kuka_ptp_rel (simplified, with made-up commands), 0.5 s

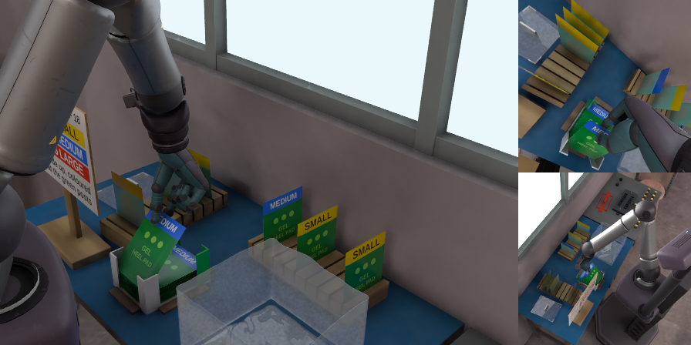R joints 20 31 57 121 -45 45 54, 352 165 125, -50 -13 -86, 84 15 -52, 0, tips 15 34 125, 16 53 126, 6 44 64, -10 42 57, -22 41 52. Torso joints 683. Base. Camera 51 -711 707, 43 77 -48, 87 -49 1

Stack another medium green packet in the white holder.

PTP_REL {A1 -8.33, A2 2.79, A3 -11.65, A4 3.11, A5 -17.72, A6 -13.25, A7 14.25}
GRIP(16.5)
SET_thumb({thumb_x 0.2, thumb_y -6.1, thumb_z -1.0})
SET_index({index_x -0.5, index_y 11.5, index_z -1.3})
SET_middle({middle_x 0.1, middle_y -1.1, middle_z 8.9})
SET_ring({ring_x 0.1, ring_y -1.1, ring_z 5.3})
SET_little({little_x 0.7, little_y -1.3, little_z 5.4})
